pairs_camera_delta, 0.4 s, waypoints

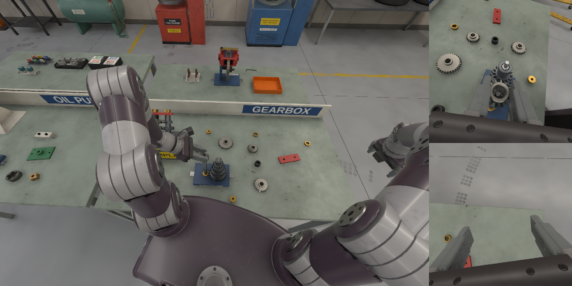R 632 71 633, 44 42 80, 20 82 -54, 94. L -47 51 729, 74 31 59, 10 82 -56, 31. Base. Camera 1679, 0 -55 -83

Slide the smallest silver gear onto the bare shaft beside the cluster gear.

R: position x=+0 y=+0 z=+0 | L: position x=+0 y=+5 z=+8 rotation rx=+0.1 ry=+0.0 rz=+0.0 grip=-31 | base forward=+0 left=+0 turn_left=+0.0
